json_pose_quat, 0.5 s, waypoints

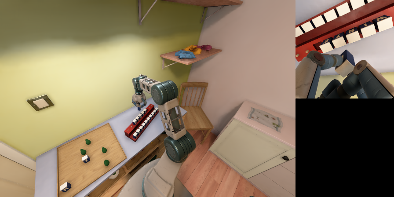R 552 -246 983, 13 -6 -99, 78 63 6, 19, tips 0 -18 158, -23 0 98, 0 20 158, -21 0 125. Base. Camera 6 108 1576, 61 -50 -62, -64 -77 0
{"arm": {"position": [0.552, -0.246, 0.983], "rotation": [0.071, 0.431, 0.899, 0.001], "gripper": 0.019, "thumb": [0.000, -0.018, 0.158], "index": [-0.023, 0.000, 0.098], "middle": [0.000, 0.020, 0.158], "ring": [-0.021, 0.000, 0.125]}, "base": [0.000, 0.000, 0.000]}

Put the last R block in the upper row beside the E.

{"arm": {"position": [0.554, -0.336, 0.971], "rotation": [0.084, 0.586, 0.806, 0.015], "gripper": 0.004, "thumb": [0.000, -0.010, 0.155], "middle": [0.000, 0.006, 0.152], "ring": [-0.021, 0.000, 0.124]}}
